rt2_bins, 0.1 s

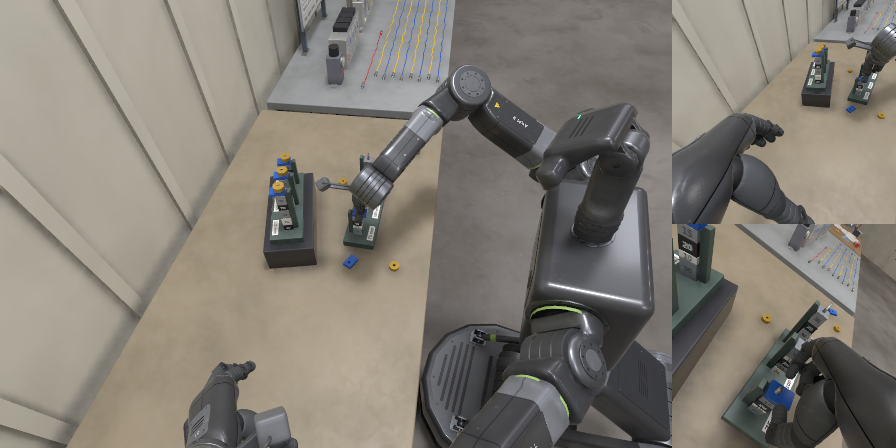R 522 -50 113, 12 4 -99, 29 -96 0, 19, tips 16 22 106, 17 71 108, 6 43 69, -10 40 60, -22 40 55. L 436 484 335, -22 -37 -90, -87 50 0, 96, tips 15 12 123, 21 -106 124, 4 -106 125, -13 -107 122, -28 -104 102. Base. Camera 257 557 871, 31 -56 -77, -91 -40 -8

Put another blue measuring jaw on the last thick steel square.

0 127 135 131 127 130 141 202 128 128 128 128 128 128 128 128 128 128 127 129 129 128 129 128 128 128 128 128 128 0 128 128 128 128 128 128 128 128 128 128 128 128 128 128 128 128 128 128
